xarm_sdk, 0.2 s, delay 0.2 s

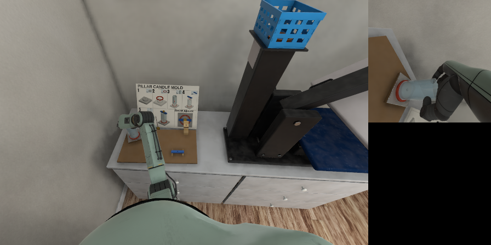R 770 1 122, 56 -18 -81, 41 91 9, 30, tips 22 26 130, 20 97 140, 8 54 75, -14 52 67. Base. Camera 100 -35 814, 59 -29 -75, -44 -90 0
arm.set_servo_cartesian([769.8, 0.5, 122.4, 173.8, 35.5, 151.9])
arm.set_gripper_position(222)
arm.move_thumb(22.0, 26.1, 130.3)
arm.move_index(19.8, 96.6, 140.1)
arm.move_middle(7.8, 53.9, 75.4)
arm.move_ring(-13.6, 51.5, 67.3)
base.move(0.0, 0.0, 0.0)

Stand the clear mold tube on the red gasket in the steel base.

arm.set_servo_cartesian([769.5, 0.0, 124.0, 173.9, 35.5, 152.0])
arm.set_gripper_position(221)
arm.move_thumb(22.4, 26.0, 131.4)
arm.move_index(19.8, 96.7, 141.1)
arm.move_middle(7.8, 53.1, 76.0)
arm.move_ring(-13.6, 50.7, 67.9)
